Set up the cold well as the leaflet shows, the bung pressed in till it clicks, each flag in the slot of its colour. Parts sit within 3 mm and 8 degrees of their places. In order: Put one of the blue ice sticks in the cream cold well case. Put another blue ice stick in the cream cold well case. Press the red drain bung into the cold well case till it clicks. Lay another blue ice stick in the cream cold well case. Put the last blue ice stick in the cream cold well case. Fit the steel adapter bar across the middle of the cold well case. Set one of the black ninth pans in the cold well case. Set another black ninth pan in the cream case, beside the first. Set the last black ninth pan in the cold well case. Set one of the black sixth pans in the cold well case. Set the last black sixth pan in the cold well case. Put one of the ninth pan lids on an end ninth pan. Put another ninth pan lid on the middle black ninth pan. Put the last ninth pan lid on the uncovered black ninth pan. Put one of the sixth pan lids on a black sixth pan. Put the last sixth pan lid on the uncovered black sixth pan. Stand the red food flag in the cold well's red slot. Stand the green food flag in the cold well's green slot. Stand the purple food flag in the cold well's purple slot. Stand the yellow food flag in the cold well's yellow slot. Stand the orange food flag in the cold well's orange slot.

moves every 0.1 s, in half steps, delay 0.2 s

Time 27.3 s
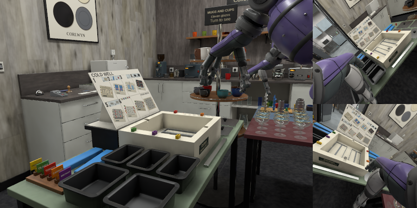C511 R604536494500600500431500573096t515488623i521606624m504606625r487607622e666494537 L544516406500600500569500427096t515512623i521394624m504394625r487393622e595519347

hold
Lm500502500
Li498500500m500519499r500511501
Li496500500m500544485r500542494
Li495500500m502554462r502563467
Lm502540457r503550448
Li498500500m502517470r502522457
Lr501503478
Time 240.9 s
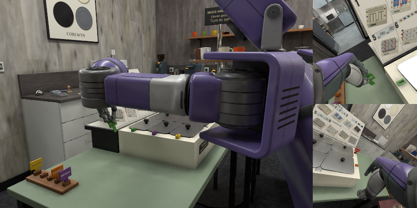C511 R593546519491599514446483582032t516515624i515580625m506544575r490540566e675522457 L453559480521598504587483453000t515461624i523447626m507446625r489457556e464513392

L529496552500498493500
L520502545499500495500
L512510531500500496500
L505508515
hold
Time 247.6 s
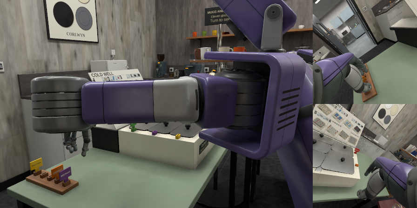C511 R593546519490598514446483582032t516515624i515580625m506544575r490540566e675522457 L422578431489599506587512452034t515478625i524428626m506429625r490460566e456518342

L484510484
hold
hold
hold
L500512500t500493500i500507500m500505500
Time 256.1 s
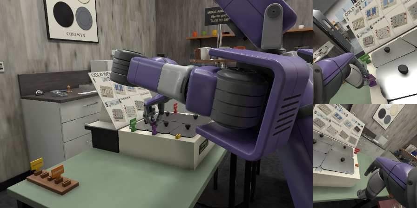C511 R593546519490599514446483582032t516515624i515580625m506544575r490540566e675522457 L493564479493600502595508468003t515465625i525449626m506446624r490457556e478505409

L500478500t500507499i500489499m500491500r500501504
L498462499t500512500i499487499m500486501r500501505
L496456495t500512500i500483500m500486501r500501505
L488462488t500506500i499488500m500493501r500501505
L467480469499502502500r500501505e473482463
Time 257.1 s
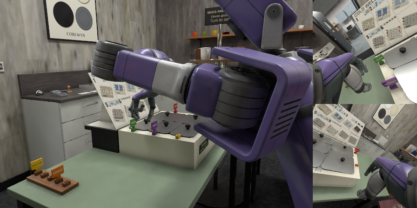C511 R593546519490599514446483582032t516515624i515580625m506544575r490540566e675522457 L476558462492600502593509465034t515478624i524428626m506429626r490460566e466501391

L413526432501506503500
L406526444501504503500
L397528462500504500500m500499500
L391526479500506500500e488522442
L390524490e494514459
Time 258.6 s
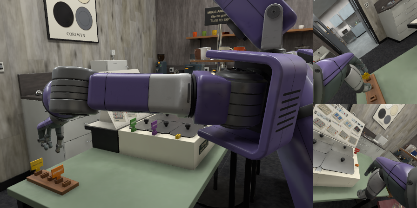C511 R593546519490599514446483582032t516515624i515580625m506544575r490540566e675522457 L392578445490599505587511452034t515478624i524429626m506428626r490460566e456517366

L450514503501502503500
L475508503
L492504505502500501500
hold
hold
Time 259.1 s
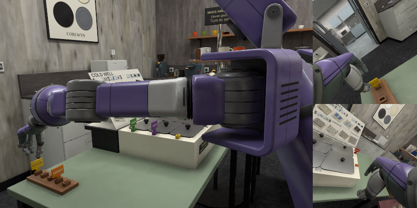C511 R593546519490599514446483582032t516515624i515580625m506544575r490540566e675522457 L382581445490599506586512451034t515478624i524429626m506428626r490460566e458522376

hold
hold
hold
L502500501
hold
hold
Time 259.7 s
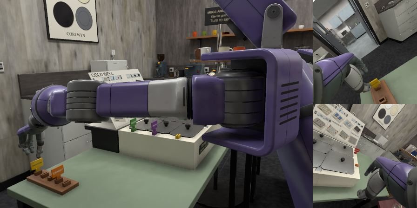C511 R593546519490599514446483582032t516515624i515580625m506544575r490540566e675522457 L382581446489599506586512451034t515478624i524429626m506428626r490460566e458522376

hold
L500514500t500495500i500506500m500506500
L502528501500502500500
L503534499t500495500i500506500m500506500
L503532499500502500500t500495500i500506500m500506500
L503526499500502500500t500496500i500506500m500506500
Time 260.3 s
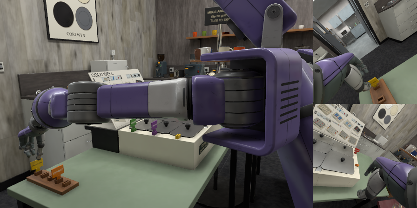C511 R593546519490599514446483582032t516515624i515580625m506544575r490540566e675522457 L383586446490599506586512450024t515473624i524434626m506434626r490460566e458525377

L502518501t500496500i500506500m500506500
Lt500495500i500506500m500506500
Lt500495500i500506500m500506500
Lt500495500i500506500m500506500
Lt500495500i500506500m500506500
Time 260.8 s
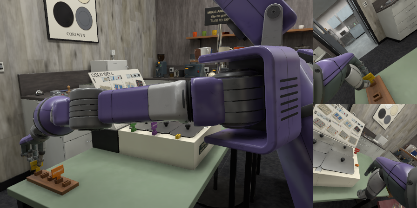C511 R593546519490599514446483582032t516515624i515580625m506544575r490540566e675522457 L383590446490599506586512450007t515466625i524444626m506444626r490460566e459527377

Lt500495500m500504499
Lt500497499i499503499
Lt501491496i498505497m500504497r500500499
Lt501486494i498507496m500506496r500500497
Lt501485494m500506496
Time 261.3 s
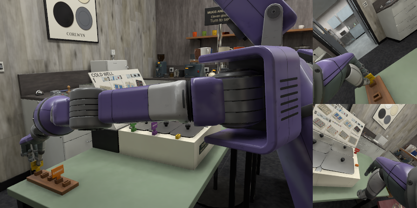C511 R593546519490599514446483582032t516515624i515580625m506544575r490540566e675522457 L383590446490599506586512450001t515464625i524448626m506448626r490460566e459527377

L500488500r500500497
L500476500i498507498r500500497
L500468500t501487496
L504464500m499507497r500500497e494474490
L525460501499500497500e493460473
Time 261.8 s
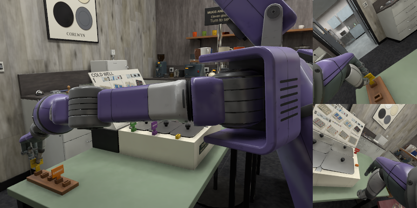C511 R593546519490599514446483582032t516515624i515580625m506544575r490540566e675522457 L383587446489599506586512450000t515462624i524448626m507448625r490459561e458525376

L551460500499500495500t502486495r500499497
L580464499500500493500
L599472501499500490500
L611476501499498490500r500499498
L615478503497498489500
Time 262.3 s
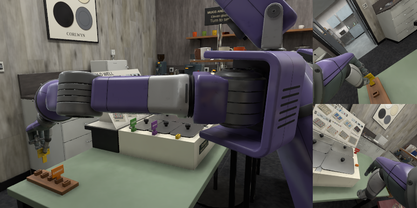C511 R593546519490599514446483582032t516515624i515580625m506544575r490540566e675522457 L396577446493600506586509450000t515462624i524448626m507448625r490459557e456515364

L615480503498500487500e499480474
L613482502498500487500e500478484
L614482500498498487500e501482491
L613482502497498489500e502486497
L610484503497500489500e502488504
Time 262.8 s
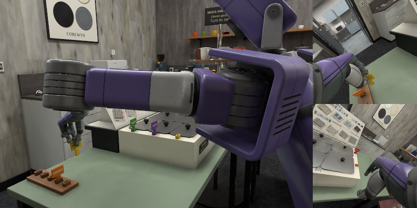C511 R593546519490599514446483582032t516515624i515580625m506544575r490540566e675522457 L430571447503600505587500451000t515462624i524448626m507448625r490458556e456510357

L615482503498500487500e503484511
L613482507498498487500e503486523
L612480516497498489500e505482535
L611482524497500489500e509478552
L607480531500500488500
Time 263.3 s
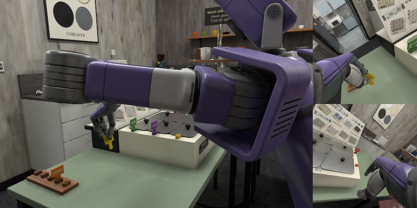C511 R593546519490598514446483582032t516515624i515580625m506544575r490540566e675521457 L460566449512599504588491453000t515462624i524448626m507448625r490458556e456506362

L603478538500500488500
L602480540497500489500
L603482543497498489500e529476580
L604480544499498490500
L599480541501500491500
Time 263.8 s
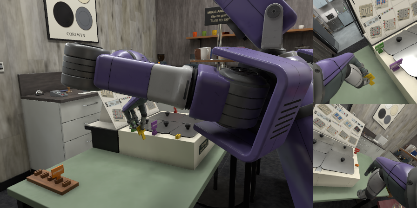C511 R593546519491599514446483582032t516515624i515580625m506544575r490540566e675522457 L485561457521598504587483453000t515462624i524448626m507448625r490458556e461501380

L592486537499500490500
L568498527501500491500
L544506519
L521506508499500497500e511496516
L505502503
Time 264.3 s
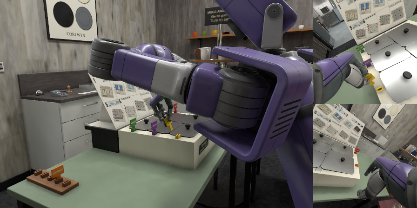C511 R593546519491599514446483582032t516515624i515580625m506544575r490540566e675522457 L509558467528596504586477454000t515462624i524448626m507448625r490458556e469500396

L500500500
hold
hold
hold
L507510497501498498500
L511520493500496496500
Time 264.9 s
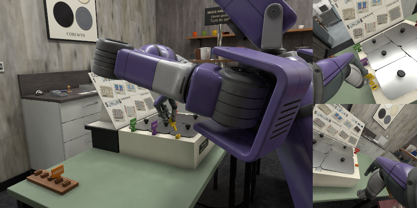C511 R593546519490599514446483582032t516515624i515580625m506544575r490540566e675522457 L510558467529596503585476454000t515462624i524448626m507448625r490458556e469499396

L509520493
L504514498
L500508500
L497504501
L494502499
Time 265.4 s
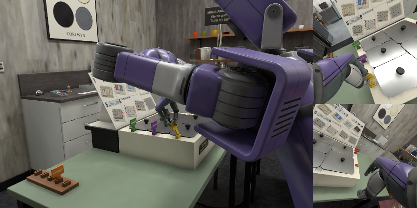C511 R593546519490599514446483582032t516515624i515580625m506544575r490540566e675522457 L512562467530595504586474455000t515462624i524448626m507448625r490458556e469501397

hold
L501500498499500509500
L507498500501500517500
L513498498501502522500
L513498498501502522500
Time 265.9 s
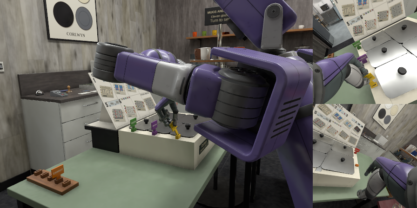C511 R593546519490599514446483582032t516515624i515580625m506544575r490540566e675522457 L512562466523597504587481455000t515462624i524448626m507448625r490458556e470500398

L514500499501502526500
L519502500501502529500
L521502501502502532500
L519502500503502530500
L512502500501500517500e531484523
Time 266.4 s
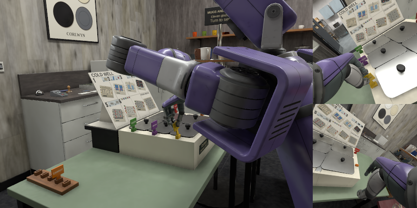C511 R593546519491599514446483582032t516515624i515580625m506544575r490540566e675522457 L515563466500600505589502454000t515462624i524448626m507448625r490458556e479496408

L503502499499500506500e514490508
L500500500
L501500498500500500500
hold
L500500500
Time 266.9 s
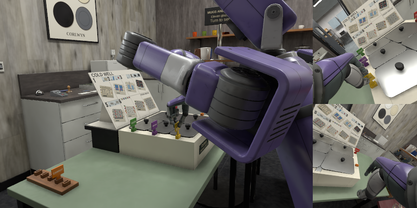C511 R593546519490599514446483582032t516515624i515580625m506544575r490540566e675522457 L516563466492600505588510453000t515462624i524448626m507448625r490458556e483494411

hold
L500504500
L502508501
L502510501
L502508501
L500504500
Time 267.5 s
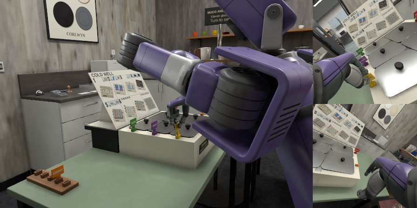C511 R593546519490599514446483582032t516515624i515580625m506544575r490540566e675522457 L516564466492600505588509453000t515462624i524448626m507448625r490458556e483495411

L500502500
Li499506497r500499500
hold
Lt502490496i499505498m499505497
L500498500t501497499i499502500m500502499
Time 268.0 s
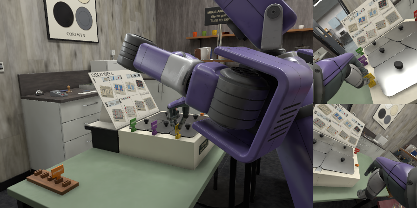C511 R593546519490599514446483582032t516515624i515580625m506544575r490540566e675522457 L516565466492600505588510453000t515462624i524448625m507448625r490457555e483495411

Lt500501500i499500500m500499500r500501500
L500496500t500501500i499499500
Lt500501500i500498500m500498500
L500496500t500502500i500497500m500497500
L500494500t500505500i500493500m500493500r500501502
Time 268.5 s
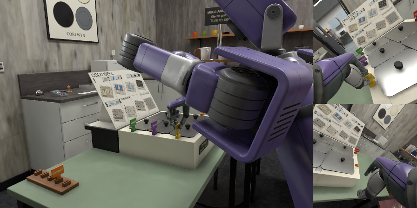C511 R593546519490599514446483582032t516515624i515580625m506544575r490540566e675522457 L516564466492600506588510453004t516465624i524446626m507446625r490458556e483495411

L500480500t500511500i500487500m500488500r500501505
L498464499t500514500i500485500m500485500r500501506
L497458498t500509500r500501506
L489462496t499503500r500501505
L467478489
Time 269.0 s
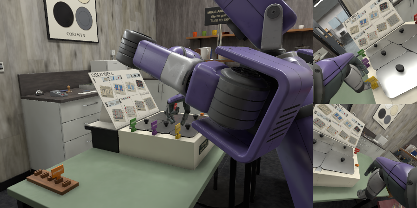C511 R593546519490599514446483582032t516515624i515580625m506544575r490540566e675522457 L516558466492600506588510453033t515478624i524430626m507430625r490459562e483492409

L440492480r500500502e460492453
L416508473500502500500e448502439
L405518469r500500501e441510427
L403524468e445518425
L403526468499500502500e448522423
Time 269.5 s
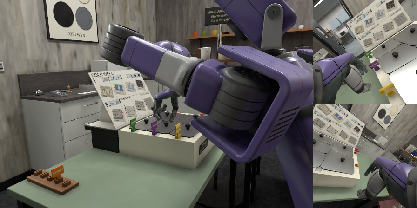C511 R593546519490598514446483582032t516515624i515580625m506544575r490540566e675522457 L496557459492600506587509452034t515478624i524429626m507428625r490460566e472491395

L399526466e456524422
L398526467501502503500e460522418
L403526468e467524419
L401526467e471530420
L402526469e479526427
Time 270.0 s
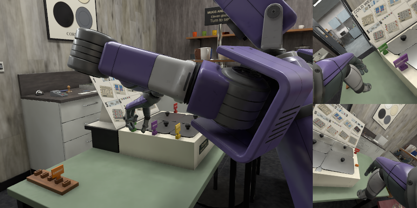C511 R593546519490599514446483582032t516515624i515580625m506544575r490540566e675522457 L470564450491599506587511451034t515478624i524429626m507428625r490460566e460498374

L400528468e484526430
L402526469e489526437
L400526468502502501500e493526442
L400526468e496522449
L402526469501502503500e499518460
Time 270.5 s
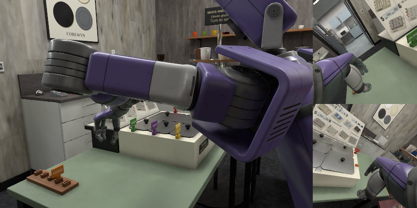C511 R593546519490599514446483582032t516515624i515580625m506544575r490540566e675521457 L446571443491599506586510451034t515478624i524429626m507428625r490460566e456505356

L402526469e499520467
L402524469e500518469
L408524471
L416524473e498524485
Re497504501 L435520480e499524490
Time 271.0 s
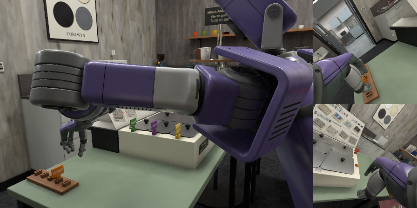C511 R593546519490599514446483582032t516515624i515580625m506544575r490540566e675522457 L417578433490599506586511450034t515478624i524429626m507428625r490460566e456509347

L455516485501500503500
L476506493
hold
hold
hold
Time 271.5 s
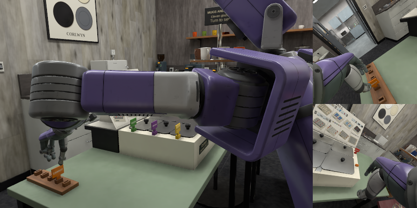C511 R593546519490599514446483582032t516515624i515580625m506544575r490540566e675522457 L409581431489599506586512450034t515478624i524429626m507428625r490460566e456513346

L502514501t500495500i500507500m499505500
L502526501
L500534500500502500500i500507499m500505500
L500532500t500496500i500507499m500505500
L500526500t500496500i500506500m500505500
L500516500t500496500m500505500
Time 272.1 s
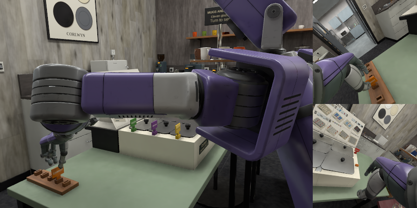C511 R593546519490599514446483582032t516515624i515580625m506544575r490540566e675522457 L409587431489599506585512449023t515473624i524436625m506434625r490460566e456516347

L500508500t500496500i500505500m500505500
Lt500496500i500506500m500505500
Lt500496500i500506500m500506500
Lt500496500i500506500m500506500
Lt500496500m500506500
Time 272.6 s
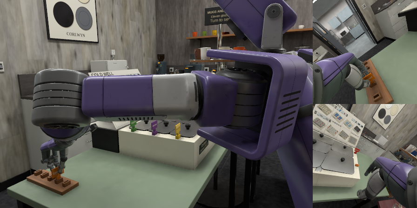C511 R593546519490599514446483582032t516515624i515580625m506544575r490540566e675522457 L409590431489599506585512449008t515467624i524445626m506442626r490460566e456517348

Lt500495500
Lt500497499i499504499m500501499
Lt501491497i498506498m500503498r500500498
Lt502486495i498509497m499506496r500500497
Lt502486495r500500497
L500490500t501485495i497509497m499507497r500500497
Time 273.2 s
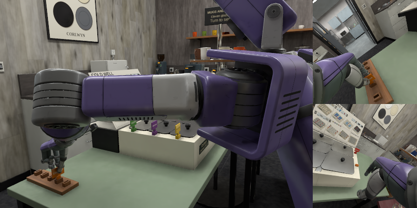C511 R593546519490599514446483582032t516515624i515580625m506544575r490540566e675522457 L409590431489599506585512449000t515463624i524449626m506447625r490460565e456517348

L500478500r500500497
L500466500r500500497
L504464500t502485495r500500497e501478494
L522456506499500497500e502476492
L543450514499500495500m500506497r500499497
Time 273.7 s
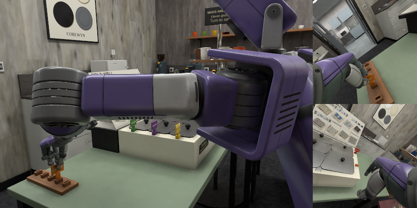C511 R593546519490599514446483582032t516515624i515580625m506544575r490540566e675522457 L409584431489599506585513449000t514463624i523450626m505448625r490460559e456514346

L568450522498500492500
L586452531499498490500
L595458531499498490500r500499499e501476517
L600460532498498487500e502470524
L598462531498498487500e502472532
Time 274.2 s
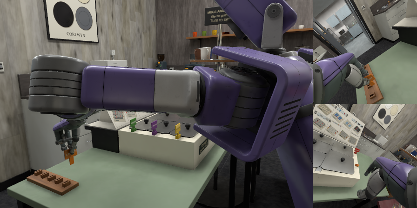C511 R593546519491599514446483582032t516515624i515580625m506544575r490540566e675522457 L428571437496600506586506450000t514463624i523450626m506448625r490459556e456508347

L597464532497500489500e502476539
L598464535497500489500e504474544
L597462540498498487500e508468553
L591460547498498487500e511466563
L584460557498498487500e515468572
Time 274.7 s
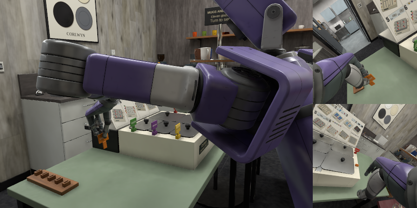C511 R593546519491599514446483582032t516515624i515580625m506544575r490540566e675522457 L455561446506600505587497451000t514463624i523450626m506448625r490458556e457501358

L578458568500500488500e522468581
L571460575500500488500
L567460579500498488500
L565464578499498490500
L570468581500500488500e543482584
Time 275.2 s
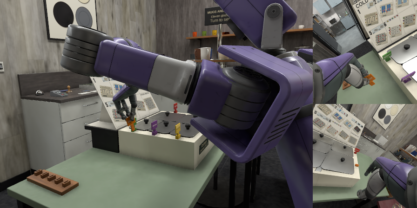C511 R593546519491599514446483582032t516515624i515580625m506544575r490540566e675522457 L475550464517599504587487453000t514463624i523450626m506448625r490458556e463493379

L568478580500498488500e549486583
L568482580500498488500
L561490574501500491500
L548496559501500494500
L531502537500498496500
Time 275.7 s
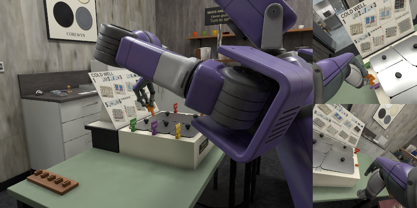C511 R593546519491599514446483582032t516515624i515580625m506544575r490540566e675522457 L492544484526597503586478454000t514463624i523450626m506448625r490458556e476492401

L515504518
hold
L500500500
hold
hold
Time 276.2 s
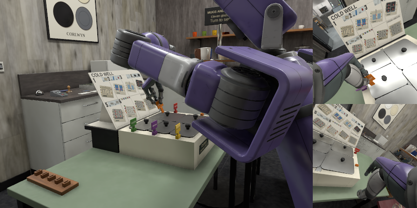C511 R593546519490599514446483582032t516515624i515580625m506544575r490540566e675522457 L498544491528596503586476455000t514463624i523450626m506448625r490458556e479493406

B501498501
B503494501
B504490502
B506486503
B508483505
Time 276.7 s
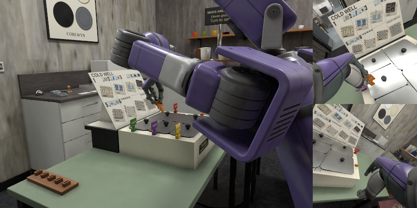C511 R594546521490599514445483582032t516515624i515580625m506544575r490540566e676522460 L498544492528596504586476455000t514463624i523450626m506448625r490458556e480493408

B509479505
B511476506
B512473507
B514470508
B515468508
